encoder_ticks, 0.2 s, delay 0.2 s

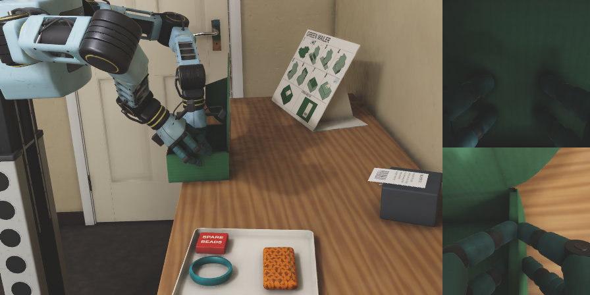R joints 97 38 -134 134 -164 67 35, 424 -105 73, 68 14 -72, 4 -99 -15, 0, tips 20 -6 129, 19 7 130, -19 11 131, -19 -10 131. L joints 77 27 -104 103 -106 74 -8, 395 56 17, 0 0 -100, 3 -100 0, 40, tips 19 28 131, 19 -28 131, -19 -27 131, -19 26 131. Torso joints 724. Base. Camera 530 -1318 534, -4 94 -34, 100 3 -5
3152,2479,528,3570,185,2814,2451,0,20,-6,129,19,7,130,-19,11,131,-19,-10,131,2925,2356,867,3222,838,2889,1952,40,19,28,131,19,-28,131,-19,-27,131,-19,26,131,724,0,0,2048

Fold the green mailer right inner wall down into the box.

3166,2470,571,3556,314,2807,2359,25,19,-21,131,19,20,131,-19,21,131,-19,-20,131,2914,2357,859,3215,828,2875,1950,36,19,28,132,19,-25,131,-19,-25,132,-19,19,131,723,0,0,2048
